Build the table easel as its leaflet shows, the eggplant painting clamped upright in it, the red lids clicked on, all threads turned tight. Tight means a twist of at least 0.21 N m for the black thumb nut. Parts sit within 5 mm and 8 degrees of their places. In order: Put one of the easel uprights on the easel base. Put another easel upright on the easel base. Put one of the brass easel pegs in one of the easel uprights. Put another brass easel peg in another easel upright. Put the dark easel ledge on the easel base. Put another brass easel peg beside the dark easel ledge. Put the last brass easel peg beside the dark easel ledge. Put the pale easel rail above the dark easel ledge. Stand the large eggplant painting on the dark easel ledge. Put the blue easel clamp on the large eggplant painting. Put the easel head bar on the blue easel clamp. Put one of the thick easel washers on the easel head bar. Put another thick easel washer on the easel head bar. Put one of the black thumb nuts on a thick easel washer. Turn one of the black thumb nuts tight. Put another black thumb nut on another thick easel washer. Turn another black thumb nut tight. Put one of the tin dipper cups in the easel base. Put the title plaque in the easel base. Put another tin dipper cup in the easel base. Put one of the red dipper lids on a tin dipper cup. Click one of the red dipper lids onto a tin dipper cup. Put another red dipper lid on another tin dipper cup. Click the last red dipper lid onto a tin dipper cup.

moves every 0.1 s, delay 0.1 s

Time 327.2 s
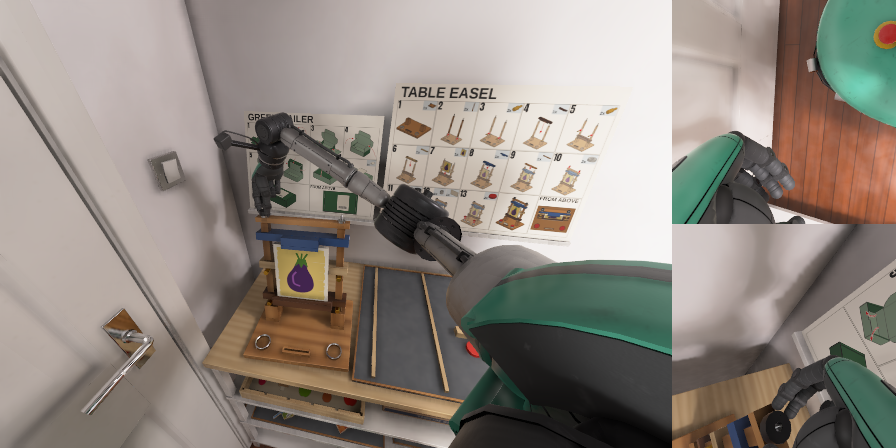C532 R451572382503597475432520570031t515524625i524570626m506569625r490540566l478539560e532550332 L428742172527571435551432446025t515473624i521433626m504434625r488432622l473430609e449611180 E464531

R499500500501453510500
R499500500501459509500
R500500500501463507500
R500500500501474505500
R500499499500488502500
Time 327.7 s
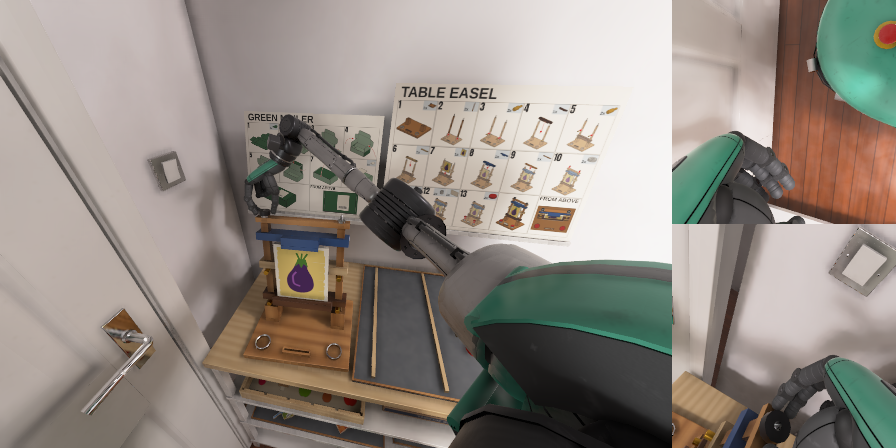C532 R451573383504598480400504501031t515524625i524570626m506569625r490540566l478539560e521543330 L428742172527571435551432446025t515473624i521433626m504434625r488432622l473430609e449611180 E464531

hold
hold
Rt500502500i500498500
Rt500506500i500494500m500495500
Rt500506500i500494500
